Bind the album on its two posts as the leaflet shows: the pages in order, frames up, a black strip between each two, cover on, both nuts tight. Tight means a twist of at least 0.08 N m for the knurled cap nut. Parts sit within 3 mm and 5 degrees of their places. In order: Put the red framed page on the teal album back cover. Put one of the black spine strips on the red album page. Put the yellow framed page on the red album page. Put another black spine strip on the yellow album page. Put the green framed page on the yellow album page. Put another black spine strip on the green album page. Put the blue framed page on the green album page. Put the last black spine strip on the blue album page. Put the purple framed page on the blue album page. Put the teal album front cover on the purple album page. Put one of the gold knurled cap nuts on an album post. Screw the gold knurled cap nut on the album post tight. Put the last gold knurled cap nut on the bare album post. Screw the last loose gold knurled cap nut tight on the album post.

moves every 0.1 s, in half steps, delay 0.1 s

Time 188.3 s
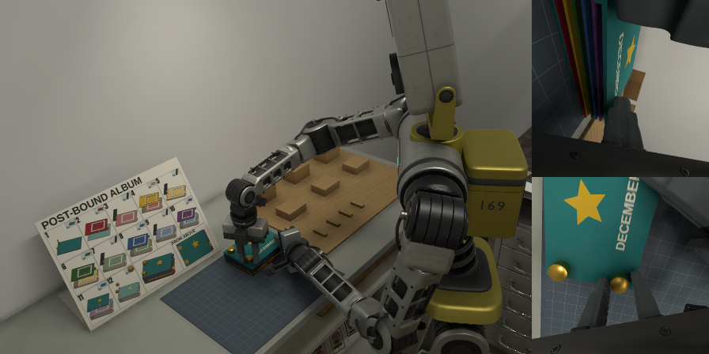C531 R469735537500600500598500481028e522669584 L488734560463528588489404526000e546714449

R500500500500392500500e494480504
R500500500500392500500
R500500500500392500500
R500500502500392500500
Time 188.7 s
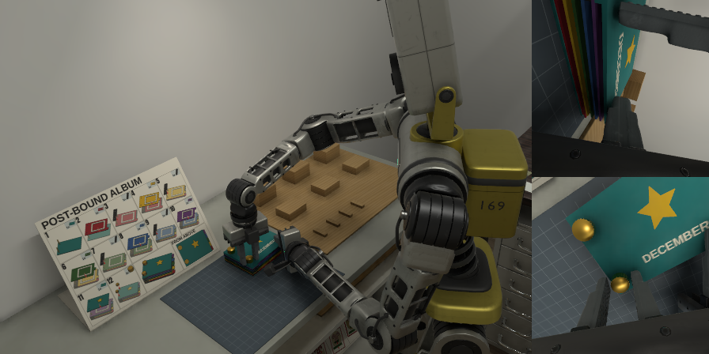C531 R469735537500600500580500559028e521666584 L488734560463528588489404526000e546714449

R500500502500392500500
R500500500500392500500
R500500500500390500500
R500500500500390500500e494486500
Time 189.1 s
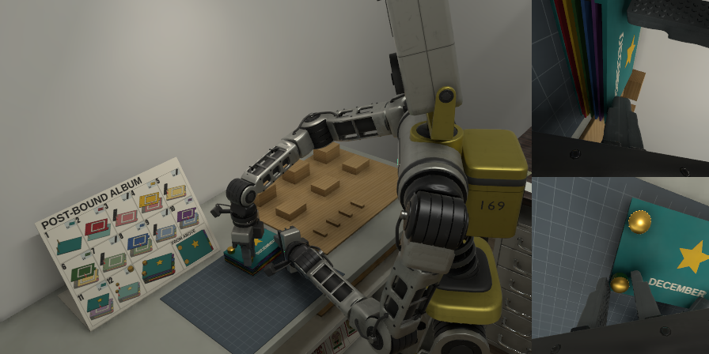C531 R469735537500600500512500599028e521664585 L488734560463528588489404526000e546714449

R500500500500416500500
R498500500500460500500
hold
hold
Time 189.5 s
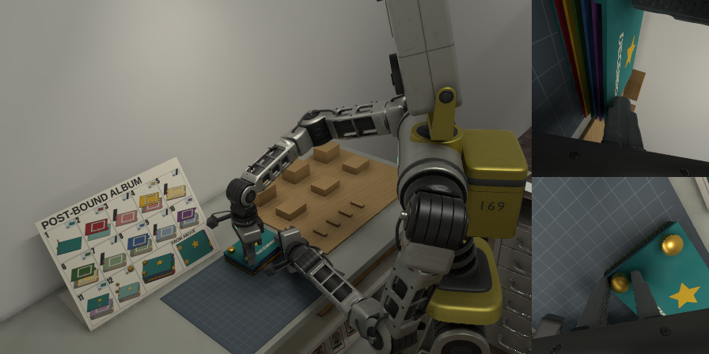C531 R469735537500600500463500593028e520662585 L488734559463528588489404526000e546714449

R500500500500500500483
hold
hold
hold
R500500500500526500500
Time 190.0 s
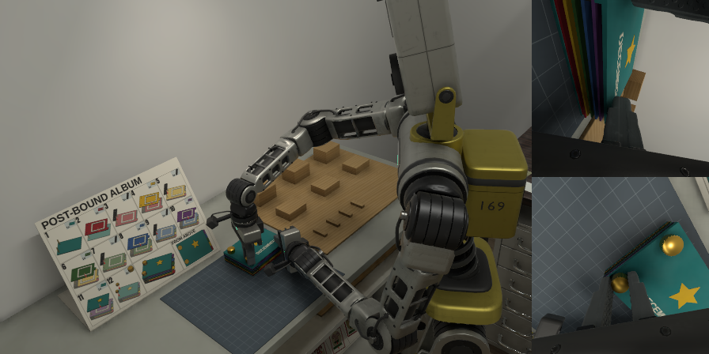C531 R469735537500600500463500593020e520662585 L488734559463528588489404526000e546714450

R500500500500568500500
R500500500500598500500
R500500500500608500500
R500500500500610500500e502506498
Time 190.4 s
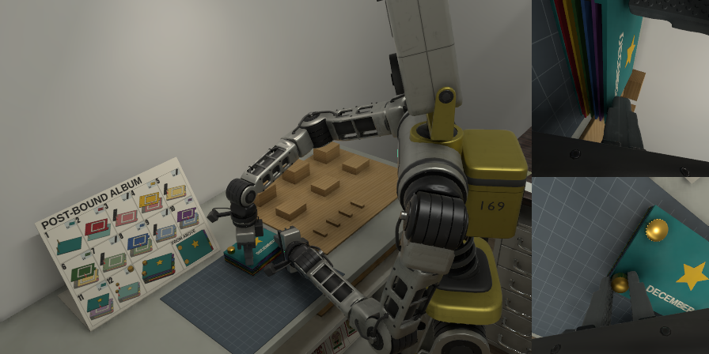C531 R469735537500600500496500600020e520664585 L488734560463528588489404526000e546714449

R500500500500608500500
R500500500500608500500
R500500500500610500500
R500500500500610500500e502506500
